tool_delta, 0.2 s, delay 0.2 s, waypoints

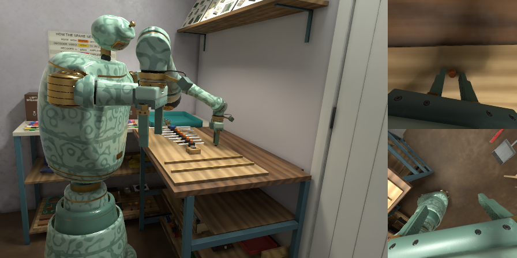R -95 169 634, 0 100 0, -14 0 -99, 110. L 147 402 1433, 0 100 0, 13 0 -99, 30. Base. Camera 440, 1 23 97, 100 -6 0

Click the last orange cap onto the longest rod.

R500500500500500500500 L500499507499500500500
